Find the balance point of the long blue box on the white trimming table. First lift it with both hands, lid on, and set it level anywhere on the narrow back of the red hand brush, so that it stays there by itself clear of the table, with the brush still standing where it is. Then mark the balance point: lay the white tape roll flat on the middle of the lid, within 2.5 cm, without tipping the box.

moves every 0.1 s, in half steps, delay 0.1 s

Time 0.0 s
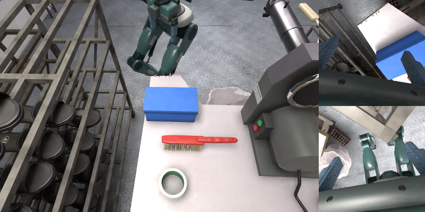C557 R436600457501600500434501575110e396557520 L499618411500600499567500426110e572578417

hold
Re495512493
Re486532483
Re482544475
Re483550473
Re489550473
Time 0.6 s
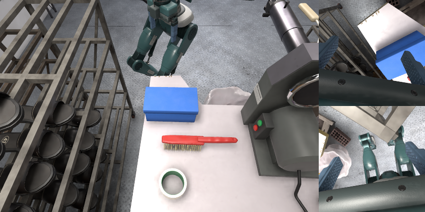C557 R436600457501600500434501575110e393563517 L499618411500600499567500426110e572578417

Re494536479
hold
hold
R500500500
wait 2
R503496500497500497500 L502494494499496502500
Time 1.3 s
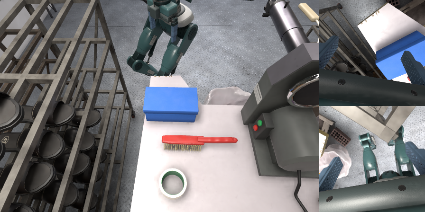C557 R436600457501600500434501575110e391570513 L499618411500600499567500426110e572578417

R508492499494500495500e498492509 L503488487496492502500
R520482498486500489500e494482523 L506478477490484502500
R531472500478500482500e487484531 L511468465486478504500
R536468501477500478500 L512462458485472506500e510484516
R538468498475500477500 L511458452484468507500e511466527
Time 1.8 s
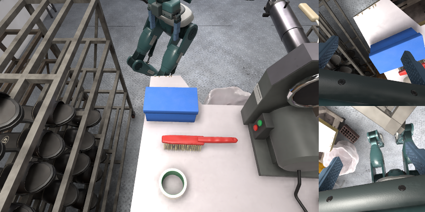C557 R440596457509599490434514574110e390567518 L500613406498600493575497434110e573578418

R534474497475500477500 L512458451482468506500
R533484498473500476500e474530515 L515460453482470506500
R531500497473500476500e470544514 L514472452482470506500
R529514496473500476500 L514488452482470506500
R527520496473498476500 L513508453482470506500
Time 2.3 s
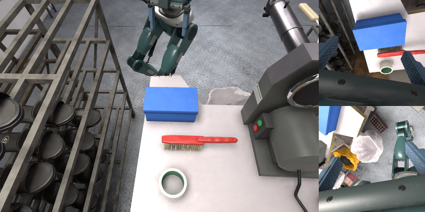C557 R448590456528591468440543568110e384573523 L503603394496597478590494457110e575573423

R525520498473498476500 L513526456482470506500
R525520498475500477500 L514538455482470506500
R528522497473500476500 L515540453482470506500
R531528494473500476500 L514538455484472507500
R530538491475500477500 L513536459484472507500
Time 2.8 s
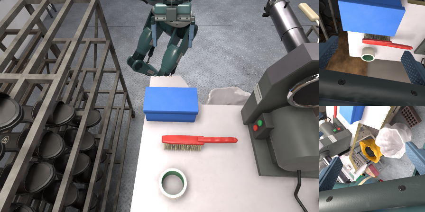C557 R456596455548569446454573551110e376588529 L508609380499591460599496489110e578579422

R534550484477500481500 L511528468486478504500
R539564475478500482500 L509520476490484502500
R545576470478498479500 L506512487
R547580469477498478500 L503504497499498502500
R545580470478500479500
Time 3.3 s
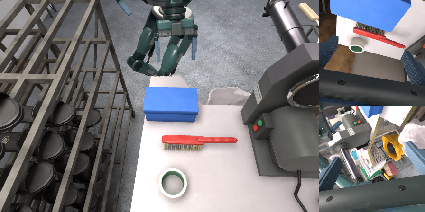C557 R465610450559547434469588535110e375609528 L510616372504587451600500507110e579581422

R544576469480502481500
R542574468478500482500
R541576469478500482500
R540576471478500482500
R540574471478500482500e575604528
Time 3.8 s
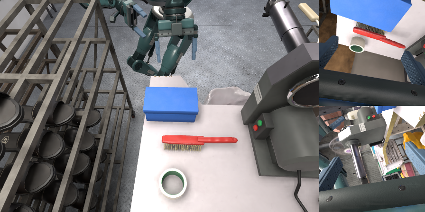C557 R478631442566520427487598515110e387643528 L511616372503587450600500508110e579580423

R531560479483502486500e569582526
R520542485490502490500e547550518
R509520492494500495500e522520508
R503506497498500499500
hold
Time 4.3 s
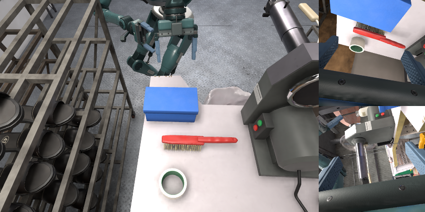C557 R486648436566499425500600499110e402660533 L511616372503587450600500508110e579580423

hold
hold
R500506500e498506499 L500506500e497506497
R500520500e498520499 L500520500e497522497
R500538500e499536502 L500538500e498534499
